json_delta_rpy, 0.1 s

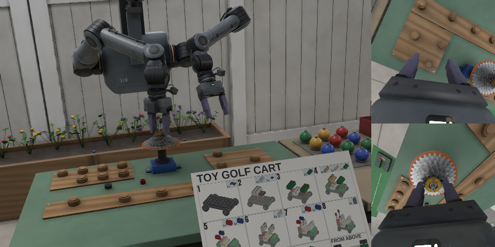R 588 15 153, 0 0 -100, 69 72 0, 48. L 557 246 182, 47 12 -88, 26 -97 0, 68. Base. Camera 1991 -170 581, -94 19 -28, 21 97 -6

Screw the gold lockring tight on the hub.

{"right": {"grip": 0.08}}
